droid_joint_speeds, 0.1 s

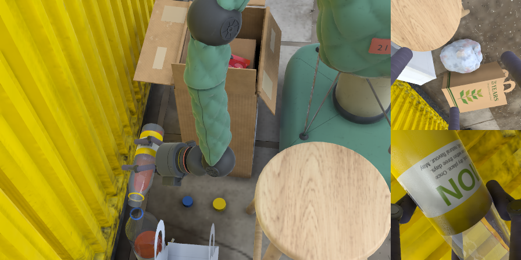R joints 44 79 27 56 59 -74 -101, 354 -598 353, -17 -88 -44, 10 42 -90, 77. L joints -25 47 8 83 -23 53 40, 553 -55 729, 0 0 -100, 0 100 0, 102. Torso joints 13. Camera 947 -302 1443, -53 -12 -84, -13 99 -6

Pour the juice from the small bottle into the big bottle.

[-0.01, -0.01, 0.00, 0.02, 0.04, -0.02, -0.08, 0.27, 0.00, 0.00, 0.00, 0.00, 0.00, 0.00, 0.00, 0.00, 0.000]
